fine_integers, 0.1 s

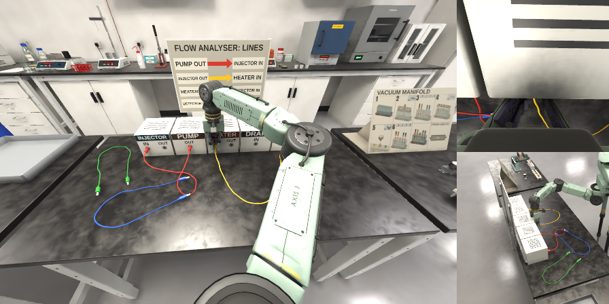R 764 210 851, 0 0 -100, 31 -95 0, 12. Base. Head 14 39. Camera 239 20 1271, 75 18 -63, 24 -97 0
76448,21050,85084,31009,4996,-80,1211,0,0,0,2396,6814

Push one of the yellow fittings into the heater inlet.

76350,21026,84984,31031,4861,-80,2231,-2,-3,-1,2399,6804
